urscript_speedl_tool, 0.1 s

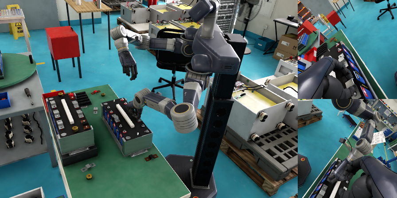R -64 618 1156, 2 100 2, 50 0 -87, 29, tips 16 25 124, 24 69 125, 6 69 125, -10 40 66, -22 39 60. L -21 827 1074, 5 100 2, 47 0 -89, 15, tips 16 -32 124, 23 -61 125, 6 -61 125, -10 -43 56, -22 -42 51. Base. Camera 962, 3 55 83, 100 -6 0

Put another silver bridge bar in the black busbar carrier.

speedl(in_tool([0.000, 0.000, 0.000, 0.00, 0.00, 0.00]), a=5) # right
rq_move(178) # right
set_thumb([0.000, 0.000, 0.000]) # right
set_index([0.000, 0.000, 0.000]) # right
set_middle([0.000, 0.000, 0.000]) # right
set_ring([0.000, 0.000, 0.000]) # right
set_little([0.000, 0.000, 0.000]) # right
speedl(in_tool([0.000, 0.000, 0.000, 0.00, 0.00, 0.00]), a=5) # left
rq_move(208) # left
set_thumb([-0.002, 0.026, 0.000]) # left
set_index([-0.001, -0.024, 0.002]) # left
set_middle([-0.003, -0.022, 0.000]) # left
set_ring([0.000, 0.000, 0.000]) # left
set_little([0.000, 0.000, 0.000]) # left
set_base([0.000, 0.000, 0.00])
